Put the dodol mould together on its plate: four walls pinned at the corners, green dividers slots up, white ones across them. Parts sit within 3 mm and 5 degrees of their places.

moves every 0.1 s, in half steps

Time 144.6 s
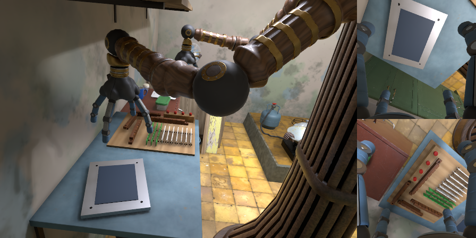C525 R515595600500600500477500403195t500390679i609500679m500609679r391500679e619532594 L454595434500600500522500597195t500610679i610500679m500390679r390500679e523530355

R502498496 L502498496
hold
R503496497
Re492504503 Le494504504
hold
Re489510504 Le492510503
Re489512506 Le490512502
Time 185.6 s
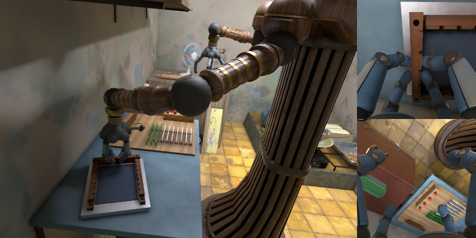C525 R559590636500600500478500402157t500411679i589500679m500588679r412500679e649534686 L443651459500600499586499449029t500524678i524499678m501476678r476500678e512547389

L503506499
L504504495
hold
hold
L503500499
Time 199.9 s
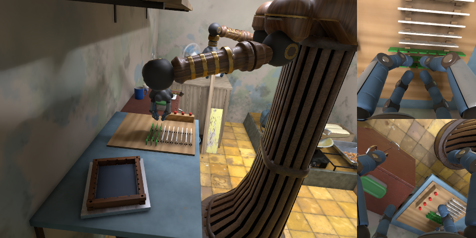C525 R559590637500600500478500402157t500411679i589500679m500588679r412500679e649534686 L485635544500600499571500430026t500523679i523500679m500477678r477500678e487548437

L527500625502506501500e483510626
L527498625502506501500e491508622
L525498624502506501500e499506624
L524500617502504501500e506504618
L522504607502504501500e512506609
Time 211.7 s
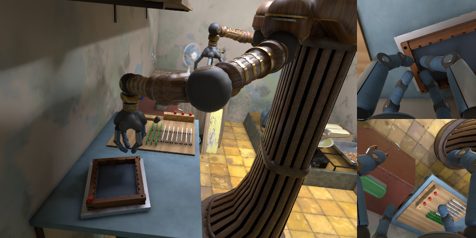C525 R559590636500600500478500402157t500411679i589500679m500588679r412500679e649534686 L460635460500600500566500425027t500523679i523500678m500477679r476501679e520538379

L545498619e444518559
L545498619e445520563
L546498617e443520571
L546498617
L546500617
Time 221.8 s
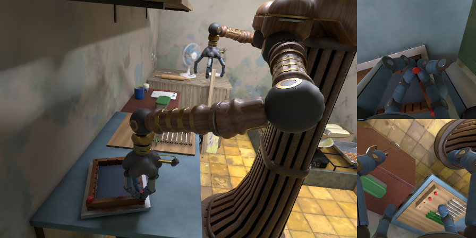C525 R559590636500600500478500402157t500411679i589500679m500588679r412500679e649534686 L478647405500600500566500425012t500515679i515500678m500483679r484500679e560536355

L503502499
hold
hold
Lt500492496i490500494m499511494r511500494
Lt500497499i496500498m499505498r505500498
Lt500501500i501500500m500499500r499500500
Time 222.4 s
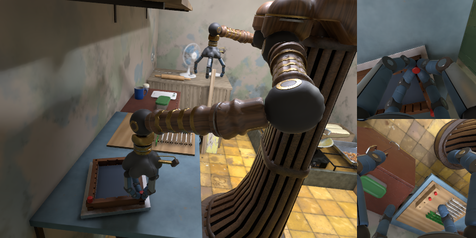C525 R559590636500600500478500402157t500411679i589500679m500588679r412500679e649534686 L478648405500600500566500425012t500515679i515500678m500483679r484500679e561536355

Lt500501500i501500500r499500500
Lt500502500i502500500m500498500r498500500
Lt500502500i502500500m500498500r498500500
Lt500505500i504500500m500495500r495500500
Lt500506499i506500500m500493500r493500500
Li504500500m500492500r492500500
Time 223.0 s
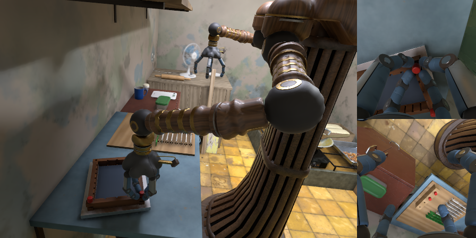C525 R559590636500600500478500402157t500411679i589500679m500588679r412500679e649534686 L478648405500600500566500425022t500521679i520500679m500479679r479500679e561537355

Lr493500500
L502498501i501500500m500496500
L502482501m500499500r499500500
L501460503m500501500r502500500
L507444525m500503500r504500500e494466498
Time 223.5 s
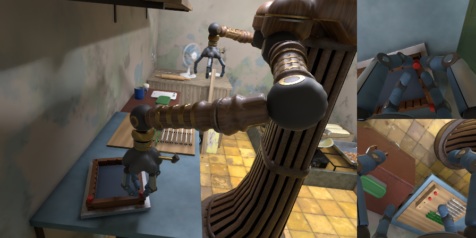C525 R559590636500600500478500402157t500411679i589500679m500588679r412500679e649534686 L478642406500600500566500425030t500523679i523500679m500474679r474500679e561534354

L515440556e481466503
L521456587e468480508
L525478611
L527492620
L527498620
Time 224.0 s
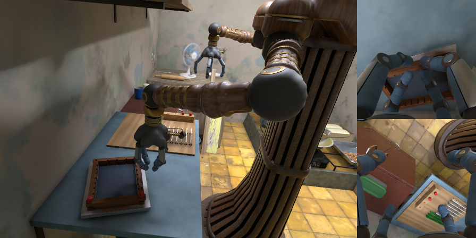C525 R559590636500600500478500402157t500411679i589500679m500588679r412500679e649534686 L484634433500600500566500425028t500523679i523500679m500476679r477500679e552532357

L529500621e429524535
L529500621
L529500621
L529500621
L529498621e415534566
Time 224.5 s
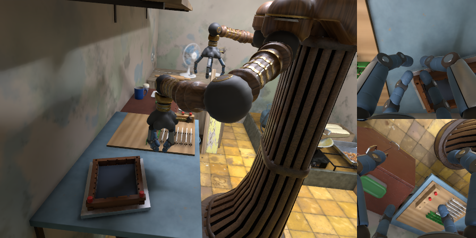C525 R559590636500600500478500402157t500411679i589500679m500588679r412500679e649534686 L491635463500600500566500425028t500523679i523500679m500476679r477500679e531540370

L530498619e413530576
L529500621e416536584
L527500620e419538592
L528498618e424538600
L530498619e429536609
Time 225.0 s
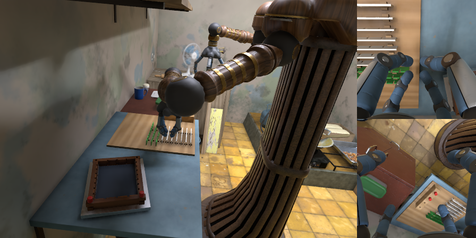C525 R559590637500600500478500402157t500411679i589500679m500588679r412500679e649534686 L499635500500600499566499425028t500523679i523500679m500476679r477500679e508550394

L529500621e434532613
L528500618e443530617
L528498618e451528620
L528498618e458524623
L530500619e466522625
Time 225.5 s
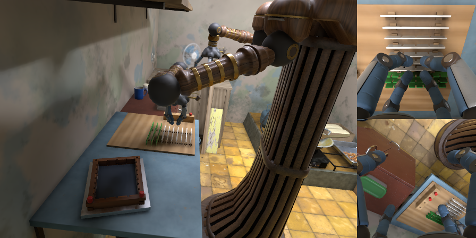C525 R559590637500600500478500402157t500411679i589500679m500588679r412500679e649534686 L507635533500600499566499425028t500523679i523500679m500476679r477500679e493557427

L528498617e475518624
L528498617e483514626
L528498618e490510626
L528500618e497508625
L528500617e505504622
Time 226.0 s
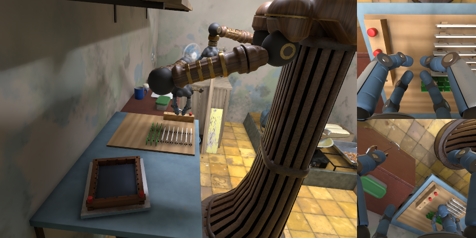C525 R559590637500600500478500402157t500411679i589500679m500588679r412500679e649534686 L514635567500600499566499425028t500523679i523500679m500476679r477500679e489561463

L525502609e511504611
L522506596e515502598
L517512568
L509516541
L502512516
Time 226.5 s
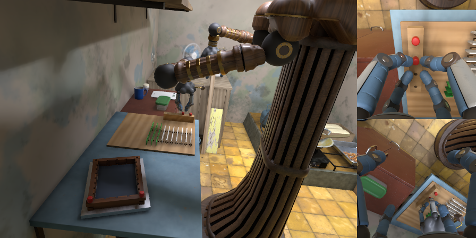C525 R559590637500600500478500402157t500411679i589500679m500588679r412500679e649534686 L519638587500600499566499425028t500523679i523500679m500476679r477500679e492562486

L499504502
hold
hold
hold
hold
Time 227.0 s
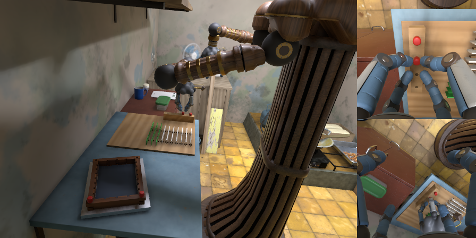C525 R559590637500600500478500402157t500411679i589500679m500588679r412500679e649534686 L519638587500600500566500425028t500523679i523500679m500476679r477500679e492562486

hold
L502498496
hold
L502498496
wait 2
L502514496
L502528496
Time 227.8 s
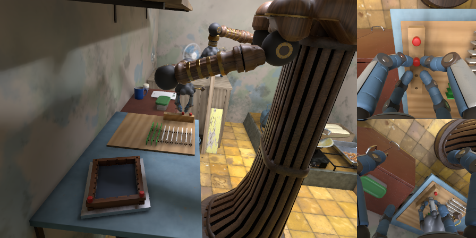C525 R559590637500600500478500402157t500411679i589500679m500588679r412500679e649534686 L519641587500600500566500425028t500523679i523500679m500476679r477500679e493563486

L503534497
L501530498t500497500i498500500m500502500r502500500
L501516498t500495500i496500500m500504500r504500500
Li496500500m500504500r504500500
Lt500495500i495500500m500505500r505500500
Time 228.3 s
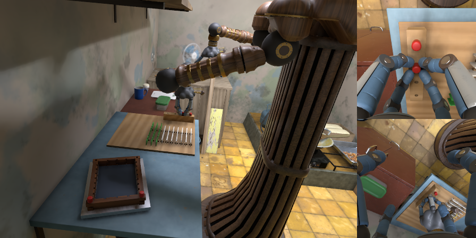C525 R559590637500600500478500402157t500411679i589500679m500588679r412500679e649534686 L519646587500600500566500425020t500519679i520500679m500480679r480500679e494566486

Lt500495500i495500500m500505500r505500500
Lt500495500i495500500m500505500r505500500
Lt500499500i495500500m500502500r505500500
Lt500498498i497500498m500504498r503500498
Lt500494496i492500495m500508495r508500495
Lt500491495i488500493m500512493r512500493
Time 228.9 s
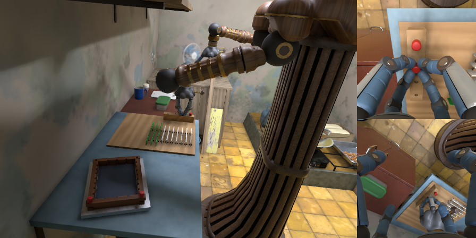C525 R559590637500600500478500402157t500411679i589500679m500588679r412500679e649534686 L519646587500600500566500425014t500516679i517500679m500482679r483500679e494566486

L503496499i488500493m500512493r512500493
L503480499e495486507
L502460496e491476507
L502444496r511500494e489472504
L497438492e488472497
